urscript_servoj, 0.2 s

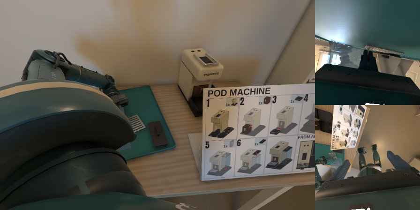R joints 152 3 -123 48 -27 115 -140, 411 -64 552, 0 0 -100, 0 -100 0, 110. L joints 52 85 -97 61 155 -98 36, 244 494 30, -15 -87 -47, 99 -16 -1, 3. Torso joints 350. Base. Head 50 41. Camera 83 65 506, 48 58 -66, 77 -64 0
servoj([2.6562, 0.0494, -2.1546, 0.8356, -0.4751, 2.0127, -2.4367]) # right
rq_move(0) # right
servoj([0.9072, 1.4818, -1.6949, 1.0664, 2.6973, -1.7183, 0.6289]) # left
rq_move(248) # left
set_torso([0.350])
set_base([0.000, 0.000, 0.0000])
set_head([0.8801, 0.7197])

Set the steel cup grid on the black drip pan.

servoj([2.6567, 0.0503, -2.1545, 0.8368, -0.4751, 2.0122, -2.4366]) # right
servoj([0.9167, 1.4911, -1.6871, 1.0771, 2.6909, -1.7231, 0.6431]) # left
rq_move(254) # left
set_base([0.000, 0.000, -0.0003])
